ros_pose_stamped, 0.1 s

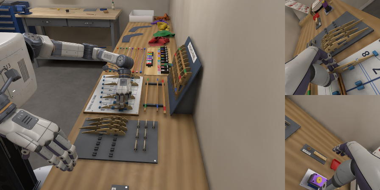R 450 -396 263, 0 -1 -100, 100 0 0, 96, tips 15 -12 123, 21 106 124, 4 106 125, -13 107 122, -28 104 102. L 523 148 34, 0 -9 -100, -6 99 -9, 8, tips 14 -35 124, 24 -59 126, 6 -58 125, -10 -42 57, -22 -42 52. Base. Camera 691 -707 646, -6 84 -54, 100 7 1
right_pose: {position: {x: 0.4502, y: -0.3964, z: 0.2627}, orientation: {x: 0.707, y: 0.707, z: -0.001, w: 0.004}}
right_gripper: {position: 0.0960}
right_thumb: {thumb_x: 0.0149, thumb_y: -0.0120, thumb_z: 0.1231}
right_index: {index_x: 0.0211, index_y: 0.1056, index_z: 0.1242}
right_middle: {middle_x: 0.0039, middle_y: 0.1063, middle_z: 0.1253}
right_ring: {ring_x: -0.0125, ring_y: 0.1067, ring_z: 0.1216}
right_little: {little_x: -0.0281, little_y: 0.1044, little_z: 0.1022}
left_pose: {position: {x: 0.5229, y: 0.1483, z: 0.0340}, orientation: {x: 0.028, y: -0.999, z: 0.045, w: 0.002}}
left_gripper: {position: 0.0084}
left_thumb: {thumb_x: 0.0145, thumb_y: -0.0353, thumb_z: 0.1243}
left_index: {index_x: 0.0242, index_y: -0.0590, index_z: 0.1258}
left_middle: {middle_x: 0.0064, middle_y: -0.0584, middle_z: 0.1249}
left_ring: {ring_x: -0.0099, ring_y: -0.0420, ring_z: 0.0568}
left_little: {little_x: -0.0219, little_y: -0.0416, little_z: 0.0517}
base: {forward: 0.0000, left: 0.0000, turn_left: 0.000}

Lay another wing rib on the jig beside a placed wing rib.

right_pose: {position: {x: 0.4499, y: -0.3966, z: 0.2628}, orientation: {x: 0.707, y: 0.707, z: -0.001, w: 0.004}}
left_pose: {position: {x: 0.5228, y: 0.1483, z: 0.0350}, orientation: {x: 0.029, y: -0.999, z: 0.045, w: 0.002}}
left_gripper: {position: 0.0088}
left_thumb: {thumb_x: 0.0146, thumb_y: -0.0351, thumb_z: 0.1243}
left_index: {index_x: 0.0242, index_y: -0.0588, index_z: 0.1258}
left_middle: {middle_x: 0.0064, middle_y: -0.0583, middle_z: 0.1249}
left_ring: {ring_x: -0.0099, ring_y: -0.0405, ring_z: 0.0618}
left_little: {little_x: -0.0214, little_y: -0.0401, little_z: 0.0557}
base: {forward: 0.0000, left: 0.0002, turn_left: 0.000}
